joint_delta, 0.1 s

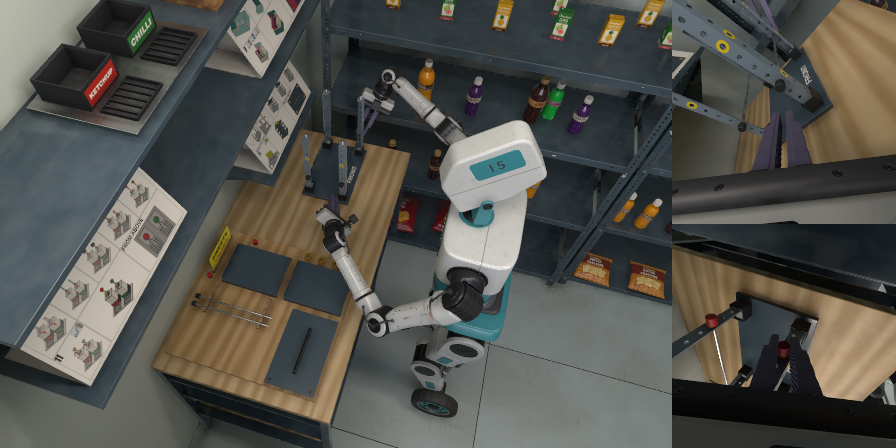R joints 51 51 -8 56 -112 101 70, 553 -506 116, 31 37 -87, -94 -2 -34, 17. L joints 39 7 -42 83 -112 48 -84, 556 -151 107, 30 -88 -36, -74 2 -67, 8. Torso joints 392. Base. Camera 175 960 1727, 17 -52 -83, -95 -31 -1

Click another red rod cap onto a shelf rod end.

R499501501502499498501515 L540537492528458577609510 B500500500
